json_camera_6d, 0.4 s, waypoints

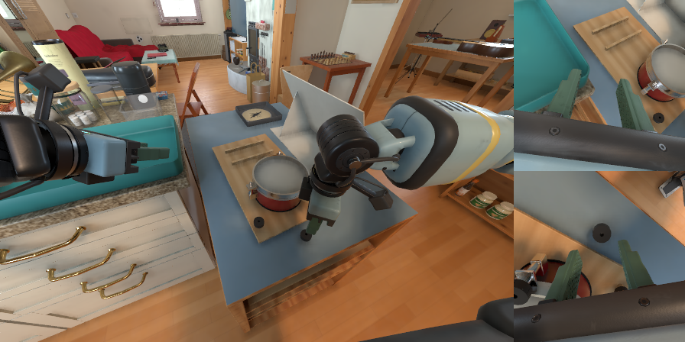R 130 112 402, 0 72 69, -33 65 -69, 44. L -206 -40 338, 26 -12 96, 95 22 -23, 43. Base. Head -8 44. Camera 454, 0 -72 -69
{"right": {"position": [0.130, 0.112, 0.402], "rotation": [0.945, 0.225, -0.236, -0.326, 0.651, -0.685], "gripper": 0.044}, "left": {"position": [-0.206, -0.040, 0.338], "rotation": [0.182, -0.969, -0.168, 0.948, 0.218, -0.232], "gripper": 0.043}, "base": [0.000, 0.000, 0.000], "head": [-0.132, 0.764]}

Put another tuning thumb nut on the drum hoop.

{"right": {"position": [0.128, 0.163, 0.446], "rotation": [0.944, 0.229, -0.238, -0.330, 0.651, -0.684], "gripper": 0.044}, "left": {"position": [-0.206, -0.040, 0.338], "rotation": [0.181, -0.969, -0.166, 0.949, 0.216, -0.231], "gripper": 0.043}, "base": [0.000, 0.000, 0.000], "head": [-0.132, 0.764]}
